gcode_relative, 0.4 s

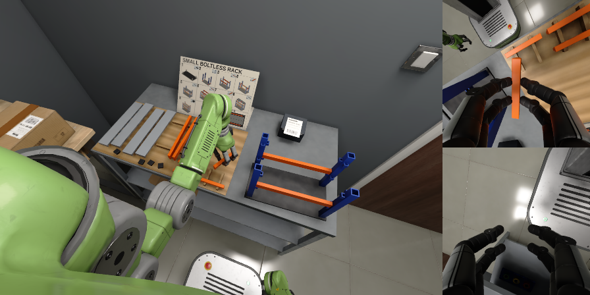R 158 -220 516, -1 -21 -98, -31 93 -19, 40, tips 18 -28 147, 18 28 147, -18 28 147, -18 -28 147. L 488 149 968, -7 -15 -99, 50 85 -16, 11, tips 18 13 146, 18 -14 146, -18 -14 146, -18 13 146. Base. Head 20 55. Camera 100 25 1624, 54 20 -82, 34 -94 0

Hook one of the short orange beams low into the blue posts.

T1 G91 G1 X0.0 Y0.0 Z0.0 A0.0 B0.0 C0.0 S39.8
T2 G91 G1 X9.4 Y-25.5 Z21.2 A-2.7 B1.7 C26.9 S0.0
